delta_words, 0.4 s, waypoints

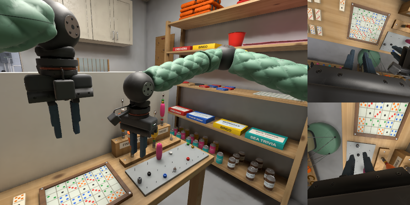R -42 270 417, 0 100 0, -86 0 52, 24. L -189 144 300, 0 100 0, 77 0 63, 24. Camera 401, 1 25 97, 100 -3 0

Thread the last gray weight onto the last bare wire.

R right 2 down 105 near 7 ccw 5 L right 0
